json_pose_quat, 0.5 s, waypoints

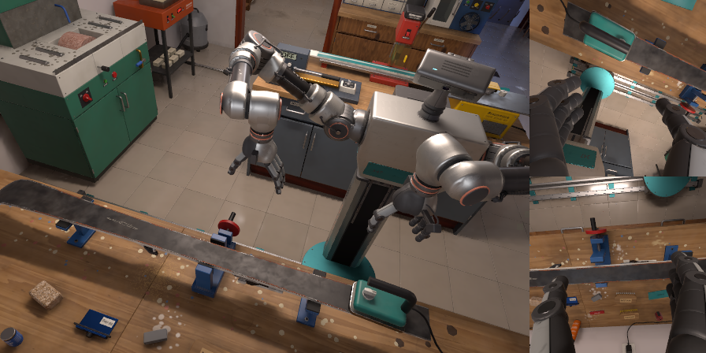R 411 -460 389, 0 0 -100, 0 100 0, 126, tips 0 -75 145, 23 74 147, 0 74 147, -23 74 147. L 491 -78 431, 0 0 -100, 30 -95 0, 96, tips 0 60 146, 23 -54 147, 0 -54 147, -23 -54 147. Base. Camera 1050 -319 1047, -70 -13 -71, -28 96 10
{"right": {"position": [0.411, -0.460, 0.389], "rotation": [0.000, 0.001, 1.000, 0.000], "gripper": 0.126, "thumb": [0.000, -0.075, 0.145], "index": [0.023, 0.074, 0.147], "middle": [0.000, 0.074, 0.147], "ring": [-0.023, 0.074, 0.147]}, "left": {"position": [0.491, -0.078, 0.431], "rotation": [0.000, -0.988, -0.153, 0.000], "gripper": 0.096, "thumb": [0.000, 0.060, 0.146], "index": [0.023, -0.054, 0.147], "middle": [0.000, -0.054, 0.147], "ring": [-0.023, -0.054, 0.147]}, "base": [0.000, 0.000, 0.000]}

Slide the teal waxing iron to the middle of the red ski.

{"left": {"position": [0.508, -0.063, 0.398], "rotation": [0.000, -0.944, -0.329, 0.000], "gripper": 0.067, "thumb": [0.000, 0.046, 0.146], "index": [0.023, -0.039, 0.147], "middle": [0.000, -0.039, 0.147], "ring": [-0.023, -0.039, 0.147]}}
